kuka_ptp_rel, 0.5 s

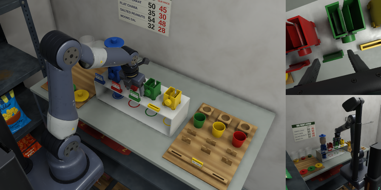R joints 4 18 98 1 52 -5, 477 -28 194, 20 0 -98, 1 -100 0, 68. Torso joints 541. Base. Camera -264 -594 1053, 59 42 -69, 58 -81 1

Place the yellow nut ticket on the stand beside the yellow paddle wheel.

PTP_REL {A1 13.69, A2 -1.38, A3 -1.64, A4 3.20, A5 3.61, A6 -15.18}
